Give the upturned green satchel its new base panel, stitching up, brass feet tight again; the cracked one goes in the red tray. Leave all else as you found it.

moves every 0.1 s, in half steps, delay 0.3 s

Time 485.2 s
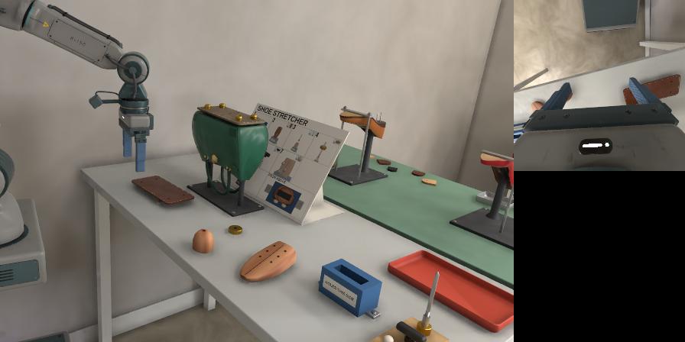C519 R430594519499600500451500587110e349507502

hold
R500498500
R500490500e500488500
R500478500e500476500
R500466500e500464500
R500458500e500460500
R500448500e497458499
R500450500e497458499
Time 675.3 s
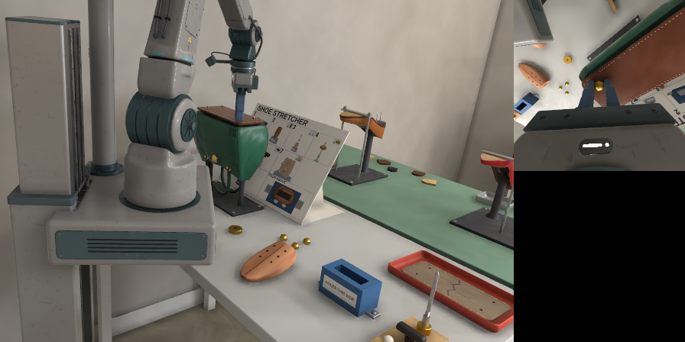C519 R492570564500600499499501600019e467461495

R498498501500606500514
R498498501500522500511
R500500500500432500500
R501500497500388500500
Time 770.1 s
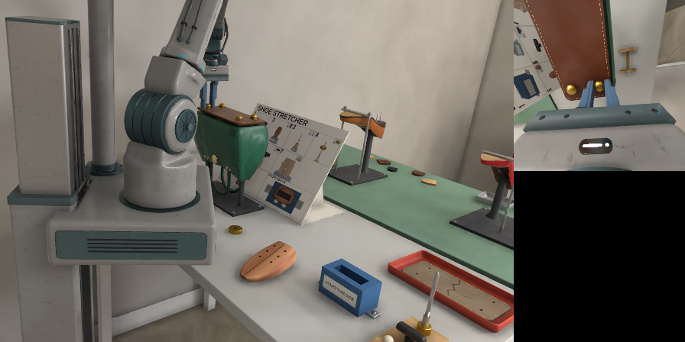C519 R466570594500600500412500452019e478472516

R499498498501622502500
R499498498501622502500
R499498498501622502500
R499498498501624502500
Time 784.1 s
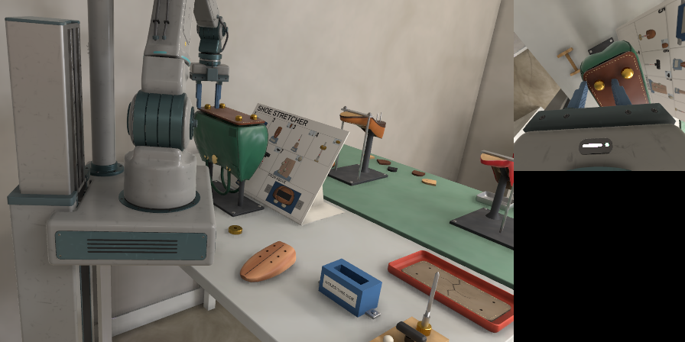C519 R466570594500600499595500531045e456471517

R497426471500500500500
R496430456
R495440442
R495452431
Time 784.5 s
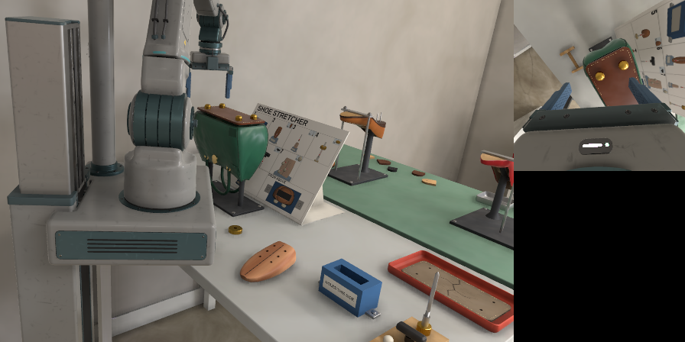C519 R466560592500600500595500531109e456468512

R496462427
R495476438
R495486455
R498494477
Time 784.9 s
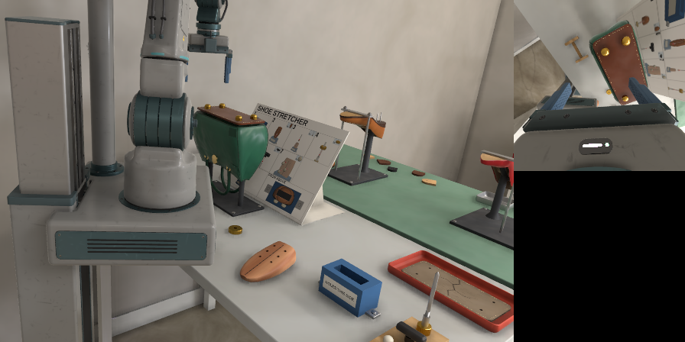C519 R465548580500600500595500531109e457462498

hold
hold
hold
hold
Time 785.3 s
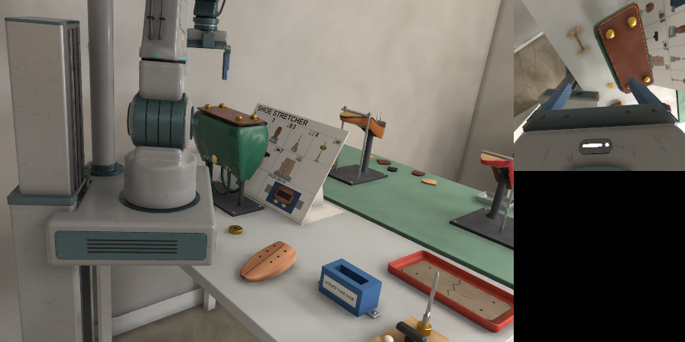C519 R464545572500600500595500531109e457459488

hold
hold
hold
hold
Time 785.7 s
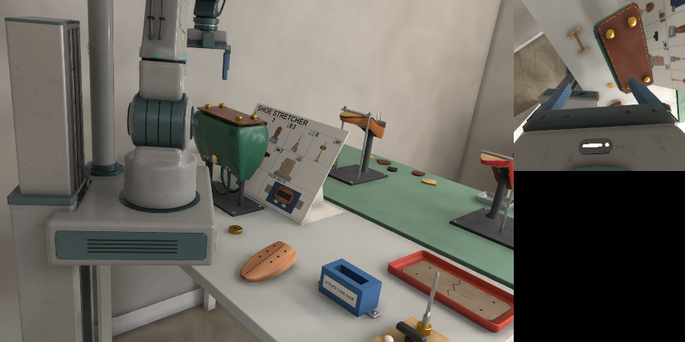C519 R465545572500600500595500531109e457459488

hold
hold
hold
hold
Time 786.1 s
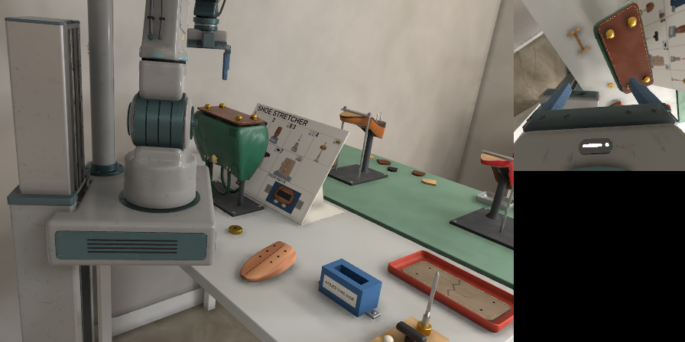C519 R465545572500600500595500531109e457459488

done
